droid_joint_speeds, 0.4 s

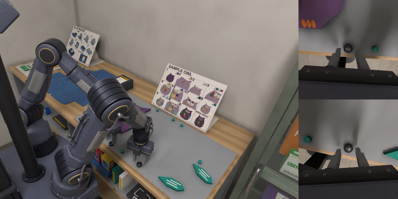R joints 16 12 8 127 -33 42 -3, 333 -273 47, 0 0 -100, 35 -94 0, 38. L joints -59 45 -15 106 -5 45 51, 324 -78 48, 0 0 -100, 0 -100 0, 38. Torso joints 508. Base. Camera -141 -694 799, 65 53 -55, 67 -74 7

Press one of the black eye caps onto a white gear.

[0.00, 0.00, 0.00, 0.00, 0.00, 0.00, 0.00, 0.66, 0.04, 0.13, 0.00, 0.04, 0.00, -0.19, 0.00, 0.65, 0.000, 0.000, 0.000, 0.000]
